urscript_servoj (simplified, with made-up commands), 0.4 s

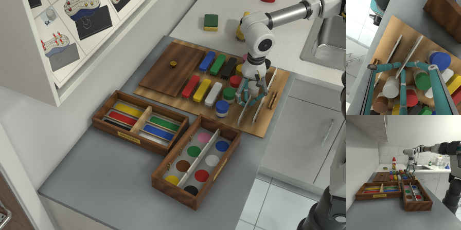R joints 105 89 -113 124 -95 82 -136, 330 -361 41, 0 0 -100, 99 -15 0, 15, tips 0 -14 199, 12 7 199, -12 7 199. Torso joints 409. Base. Camera 301 682 1087, 20 -64 -74, -96 -29 0
servoj([1.8354, 1.5596, -1.9793, 2.1716, -1.6652, 1.4381, -2.3748])
rq_move(233)
set_thumb([0.000, -0.014, 0.199])
set_index([0.012, 0.007, 0.199])
set_middle([-0.012, 0.007, 0.199])
set_torso([0.409])
set_base([0.000, 0.000, 0.0000])

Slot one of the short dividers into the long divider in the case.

servoj([1.8353, 1.5581, -1.9790, 2.1706, -1.6643, 1.4376, -2.3746])
rq_move(250)
set_thumb([0.000, -0.006, 0.199])
set_index([0.007, 0.004, 0.199])
set_middle([-0.006, 0.004, 0.199])
set_base([0.000, 0.000, 0.0001])
